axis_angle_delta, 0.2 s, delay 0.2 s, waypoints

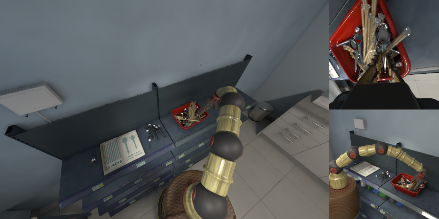R 677 -327 101, 4 39 -92, -8 -92 -39, 17. Base. Camera 58 170 957, 65 -13 -75, -20 -98 0

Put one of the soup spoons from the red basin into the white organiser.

position: 0.0 0.0 0.0; rotation: 0.52 0.85 0.03 0.4; gripper: 0.8
base: 0.0 -0.1 0.0
